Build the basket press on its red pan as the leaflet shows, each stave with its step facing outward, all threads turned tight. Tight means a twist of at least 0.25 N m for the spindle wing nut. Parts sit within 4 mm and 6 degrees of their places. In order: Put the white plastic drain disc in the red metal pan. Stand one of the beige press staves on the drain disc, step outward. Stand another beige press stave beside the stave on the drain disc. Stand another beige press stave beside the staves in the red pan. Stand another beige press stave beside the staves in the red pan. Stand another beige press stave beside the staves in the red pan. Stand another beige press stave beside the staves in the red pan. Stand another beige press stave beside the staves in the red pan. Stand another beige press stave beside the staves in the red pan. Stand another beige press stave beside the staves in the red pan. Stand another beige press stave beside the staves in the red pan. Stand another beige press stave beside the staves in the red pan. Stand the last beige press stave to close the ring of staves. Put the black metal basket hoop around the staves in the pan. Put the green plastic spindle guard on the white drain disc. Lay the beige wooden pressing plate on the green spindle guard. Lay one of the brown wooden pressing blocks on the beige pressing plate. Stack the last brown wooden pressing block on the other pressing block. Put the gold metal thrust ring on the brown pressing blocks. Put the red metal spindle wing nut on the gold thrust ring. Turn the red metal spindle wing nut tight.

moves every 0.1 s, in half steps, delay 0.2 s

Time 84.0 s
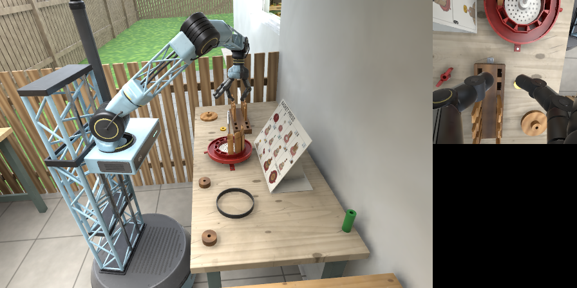C533 R516646602493596473401491493033t500471676i530619662m500527678r470624657e480548517

R491544600486498496500i500503497
R491540590486498496500i500503497
R494534576488498496500e489568594
R496524552i500505496
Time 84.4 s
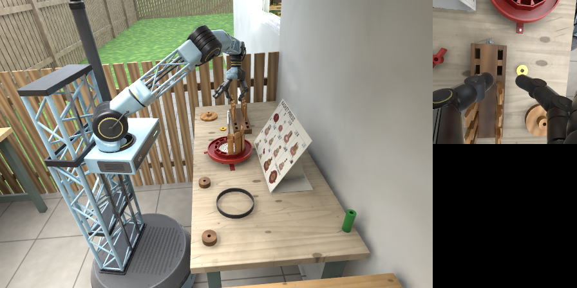C533 R515655620494593463401491493033t500471676i530617664m500527678r470624657e480559537

R497514530496500498500
R498504510
Ri500505496
R502500498i500504496
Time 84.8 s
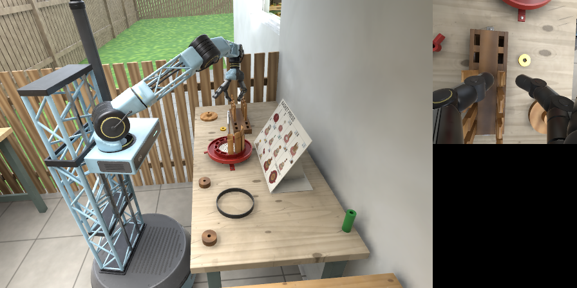C533 R514659631495591458401492494033t500471676i530620661m500527678r470624657e478571554

hold
R500502500t500501500i500503497m500499500
R500510500t500504500m500495500
R500522498
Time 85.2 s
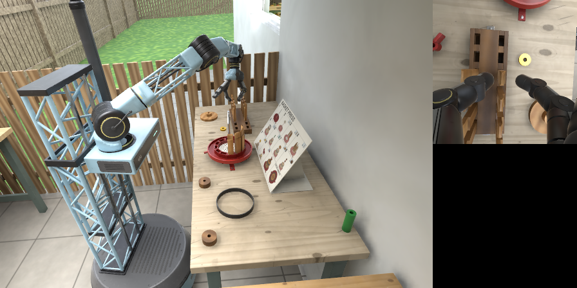C533 R514659631495591458401492493033t500471676i530621661m500527678r470624657e478571554

R502536498t500504500m500495500
R502544498t500504500m500495500
R502536500502498500500t500504500m500495500
R500522500t500504500m500495500
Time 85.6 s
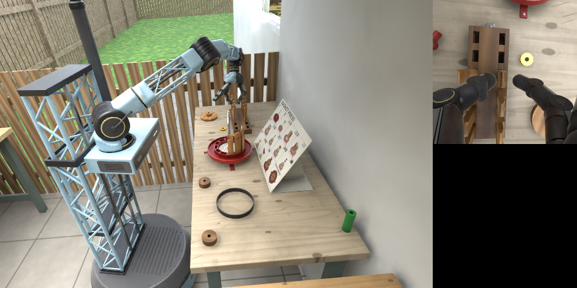C533 R514665630495591458401492493024t500475675i530621661m500522678r470624657e479573554

R500510498t500504500m500495500
Rt500504500m500495500
Rt500504500m500495500
Rt500504500m500495500
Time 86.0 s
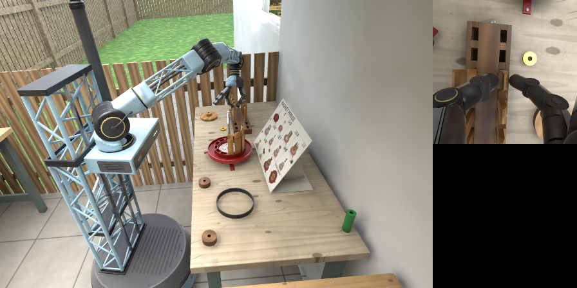C533 R514670630496591459401492493014t500479675i530621660m500516678r470624657e480575554

R500498500t500504500m500495500
Rt500501500m500498500
Rt500504498i500503498m500492496r500499502
Rt500509496i500499501m500485492r500496504
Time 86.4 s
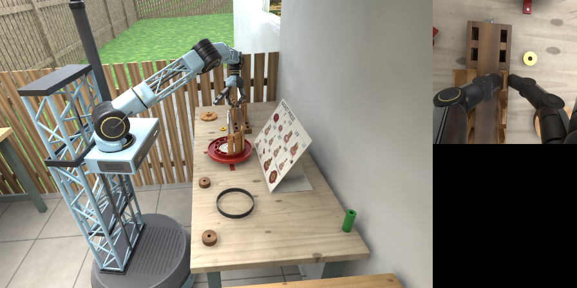C533 R514670631496591459401492493006t500482676i530621660m500512679r470624657e480575554

Rt500513494i500495504m500479489r500493506
Ri500492506r500493506
Rt500513495i500492506r500492506
Ri500492506r500492506
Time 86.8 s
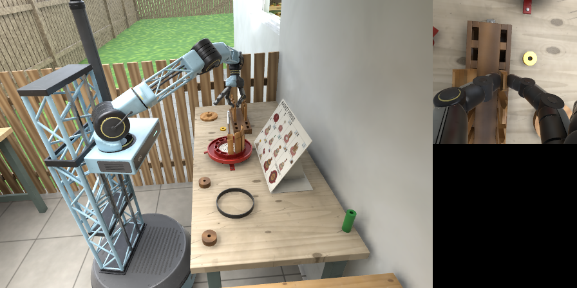C533 R514670631496591459401492493004t500483675i530619662m500510677r470620661e480575554

R500496500i500492505r500492506
R500476500i500492505r500492505
R500450496500504500500i500494504r500492505
R501428474500516500500i500493504r500492505
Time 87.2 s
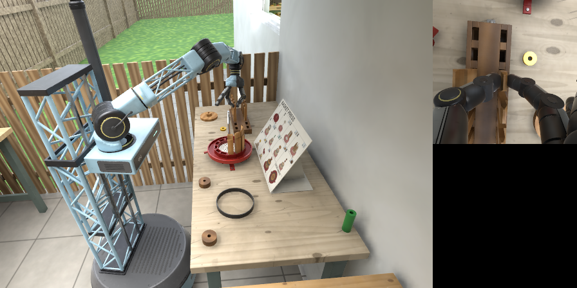C533 R514669631496591459401492492003t500484675i530609669m500510677r470611668e480575554

R504418450500530500500r500492505e504452450
R508430434500550500500i500497502m500480491e514458436
R508450430500568502500i500497501
R508464428498576502500
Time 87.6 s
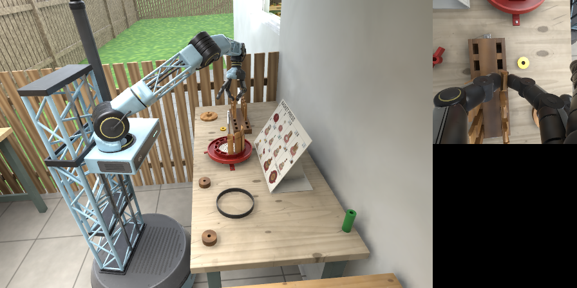C533 R515654624490591461401493508003t500484675i530601674m500510677r470602674e479567548

R508468426498578502500i500499500
R506468426500578502500i500497501
R508468424500578502500
R508470424500578502500i500496502
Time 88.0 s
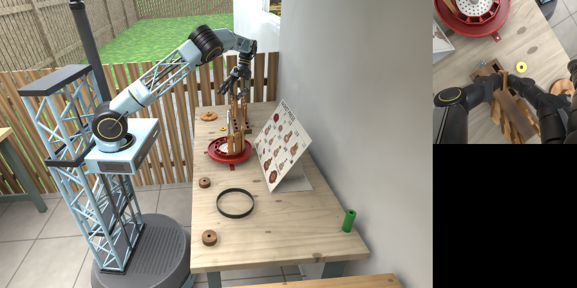C533 R516645607469591474424493565003t500484675i530599674m500510677r470599675e482555527

R506470424502576502500
R504470422502576502500
R504470422500578502500e467440399
R504472422500578502500e457438405
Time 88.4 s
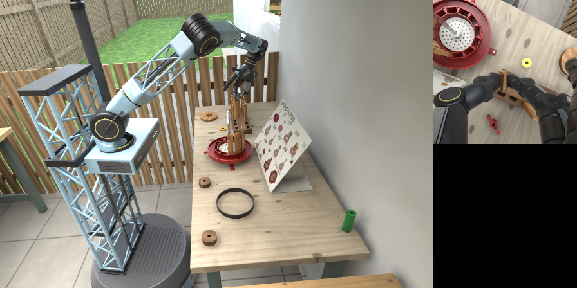C533 R517640593460591492464493593003t500484675i530596676m500510677r470599675e480545512

R504474422502576502500
R504472422502576502500
R502470424502576502500
R502472424500576500500
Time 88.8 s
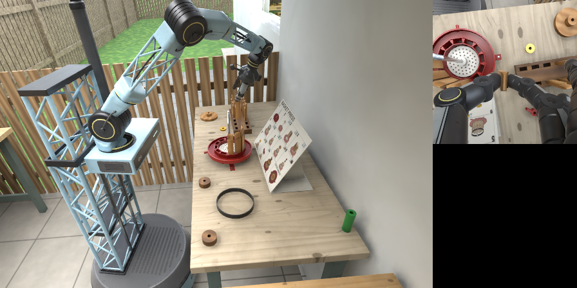C533 R518633575463591518528492596003t500484675i530595676m500510677r470599675e466528488

R502474426500572500500
R500478438500560500500
R501482452500546502500
R501488470500530502500
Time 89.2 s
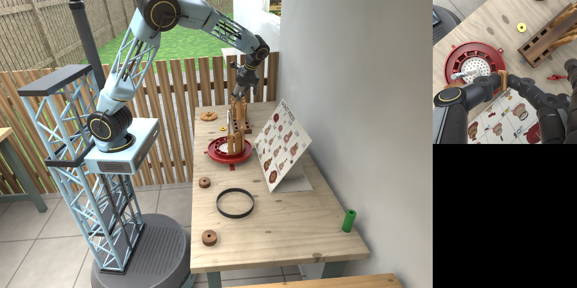C533 R518629562476591533569492572003t500484675i530595676m500510677r470599675e452517481

R501494482500518500500
R502498492
R498498498500502500500
hold
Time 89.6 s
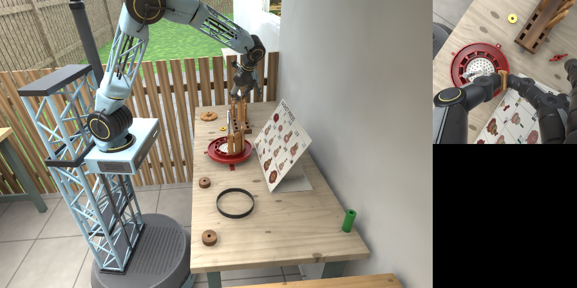C533 R519626556483591538582492556003t500484675i530595676m500510677r470599675e442511478

R500500500
R500504500
R500520500500502500500
R498540502500504500500
R500568502
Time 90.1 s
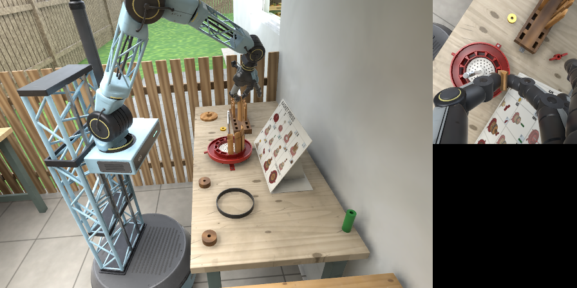C533 R518627556483591538583492556003t500484675i530595676m500510677r470599675e442511478

R500588500
R500598500
R500594500
R498576500
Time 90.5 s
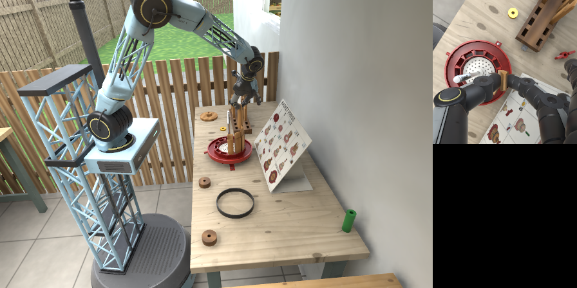C533 R518640557483591538583492555003t500484675i530595676m500510677r470599675e448515478

R498556498
R500540498
R500534500
R500530500
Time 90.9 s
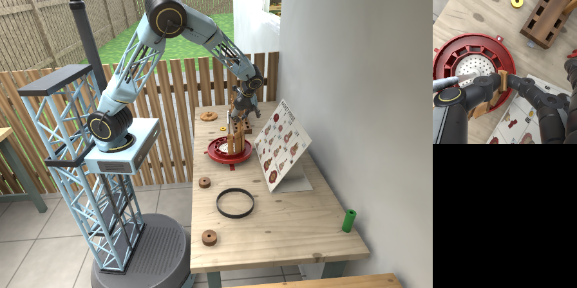C533 R518658557483591538583492555003t500484675i530595676m500510677r470599675e459522477

R498526500
R498516500
hold
hold
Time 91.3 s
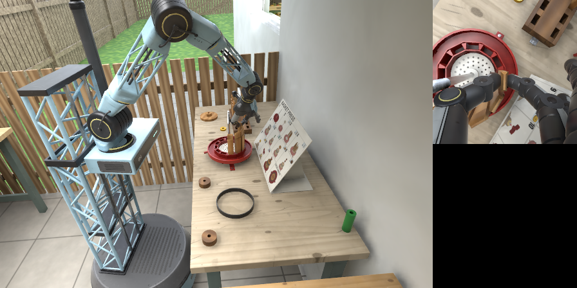C533 R518664557484591538583492555003t500484675i530595676m500510677r470599675e462525477

hold
R500502500t500509496m500485493
R500504500t500503499m500495498
Rt500499500m500501500
hold
R500502500t500499500
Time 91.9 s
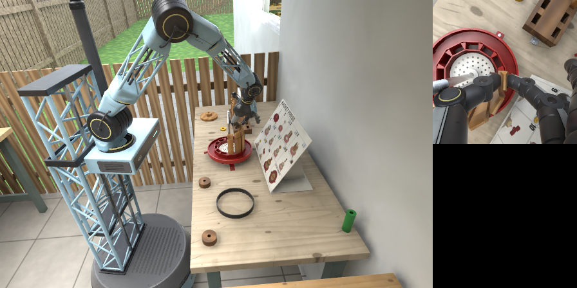C533 R518665557484591538583492555004t500483675i530595676m500511678r470599675e462525477

R500494500t500499500m500500499
R500474500t500497500m500502500
R500450500t500492500i500510495m500509500r500508495
R502418508498502498500t500488500i500517491m500514500r500514491
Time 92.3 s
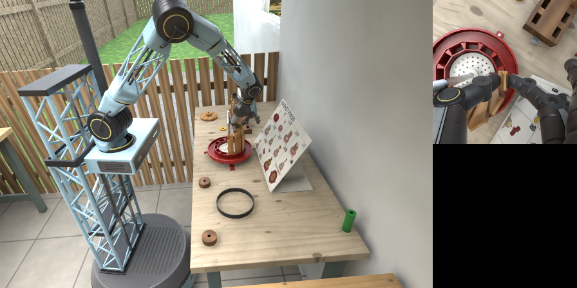C533 R518665557484591538583492555007t500482675i530595676m500512678r470599675e462525477

R505400522496506496500i500522486m500512500r500519487
R508416554492512496500t500494500i500519487r500515489e457466535
R513444582488518494500i500511491r500512490e480482555
R517474602484520494500t500500501i500508493r500508494e506500562
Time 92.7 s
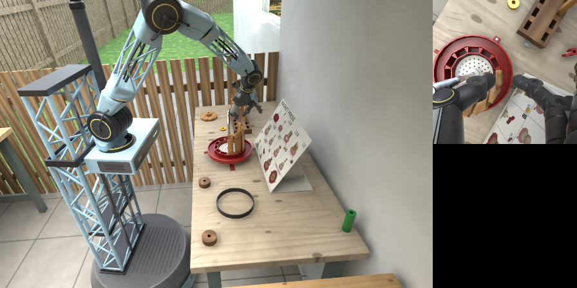C533 R519647560487592537585491552030t500472675i530613666m500525678r470614666e451516482

R517496616484522492500e532520557
R520518617484522492500i500504497r500503498e552538556
R520530617484522492500t500501500e560548562
R520536619484524492500e564558570
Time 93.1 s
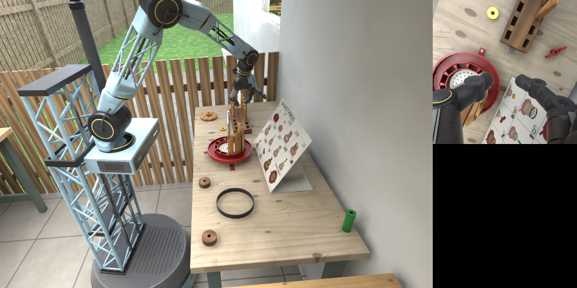C533 R522642579495596528591493541033t500470676i530622659m500526678r470624657e453517491

R520540621484524492500e568570578
R519542613484522492500e565578582
R517538604484520494500e543570593
R515534594486518494500e521558603
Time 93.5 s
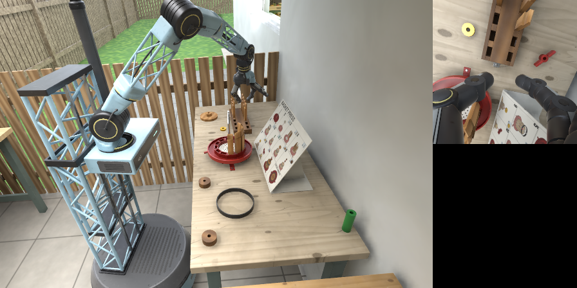C533 R527650607503599515597494523032t500471676i530625657m500526678r470625657e471534511

R513530584488516494500e509548598
R510526568490514496500
R509518546492510496500
R505512528
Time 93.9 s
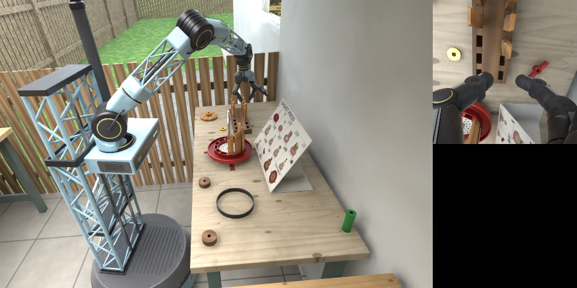C533 R530656624506600505599493512032t500471676i530625657m500527678r470625657e474544527

R502504512500502498500
hold
R500500498
hold
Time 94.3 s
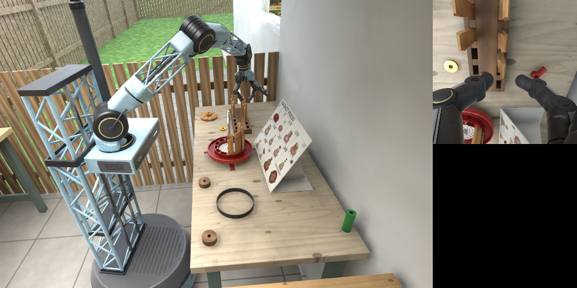C533 R532659631508600500599492507032t500471676i530625657m500527678r470625657e474549536

R500500500
hold
R500504500t500504500m500497500
R500516500t500505500m500496500
R500530498t500505500m500496500
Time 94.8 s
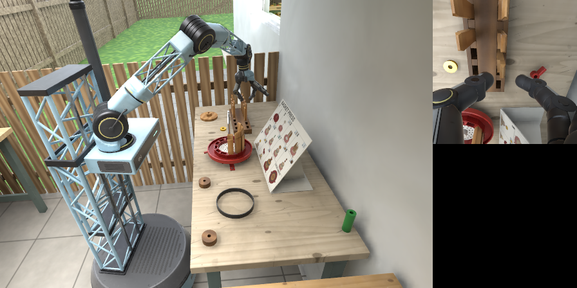C533 R532659631508600501599492507032t500471676i530625657m500526678r470625657e474549536

R500542498t500505500m500496500
R498542500t500505500m500496500
R498532500t500505500m500496500
R500516498t500505500m500496500
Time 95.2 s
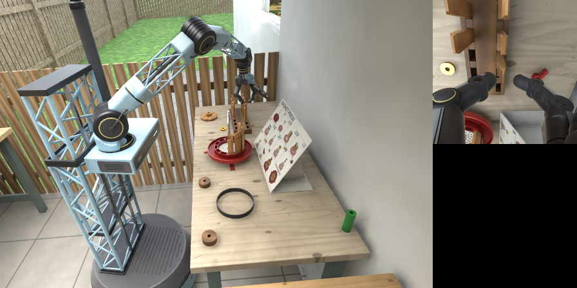C533 R532665631508600501599492507023t500476676i530625657m500522678r470625657e475551537

R500504498t500505500m500496500
Rt500505500m500496500
Rt500505500m500496500
Rt500505500m500496500
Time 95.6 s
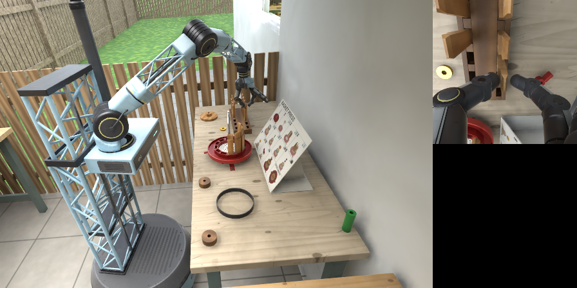C533 R532669631508600501599492507013t500481676i530625657m500518678r470625657e476553538

Rt500505500m500496500
Rt500502499m500496499
Rt500507497i500497503m500488495r500497503
Rt500512494i500493506m500480490r500493506
